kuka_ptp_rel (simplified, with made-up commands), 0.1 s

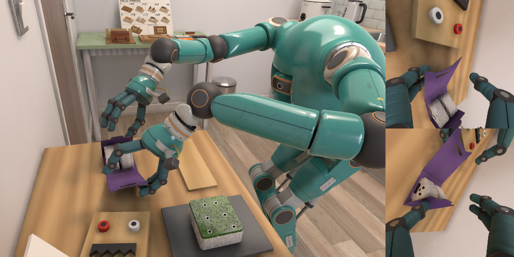R joints 114 2 -46 40 52 -57 5, 682 259 106, 50 51 -70, 39 59 70, 76, tips 0 -47 145, 12 46 147, -12 46 147. L joints 66 83 -32 101 -122 60 46, 656 400 66, 67 5 -74, 73 10 67, 76, tips 0 47 145, 12 -46 147, -12 -46 147. Torso joints 362. Camera 597 863 448, -14 -86 -49, -99 14 5

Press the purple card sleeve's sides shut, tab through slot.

R: GRIP(76.6)
L: PTP_REL {A1 1.68, A2 -0.78, A3 0.22, A4 -2.61, A5 4.35, A6 0.90, A7 -4.19}
L: GRIP(76.0)
